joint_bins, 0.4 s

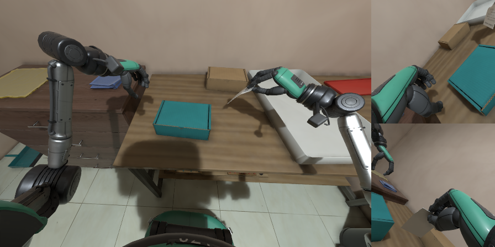R joints 19 39 2 108 105 -46 -53, 554 -189 1013, 50 62 -60, 38 47 80, 0, tips 15 42 124, 22 52 125, 4 53 124, -12 47 120, -27 50 109. L joints 37 29 -2 123 42 -97 5, 514 215 1007, 16 -6 -99, -92 35 -17, 44, tips 15 -18 125, 21 -76 125, 4 -76 125, -13 -77 122, -27 -79 109. Torso joints 224. Base. Head 6 41. Camera 146 9 1270, 64 7 -76, 10 -100 -1

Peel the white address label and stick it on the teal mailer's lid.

154 108 97 118 136 104 117 0 129 127 128 127 127 128 128 128 128 128 128 128 128 128 128 127 121 98 130 88 111 171 76 127 125 128 128 133 128 128 133 128 128 132 128 128 132 128 128 128 128 128 128 128
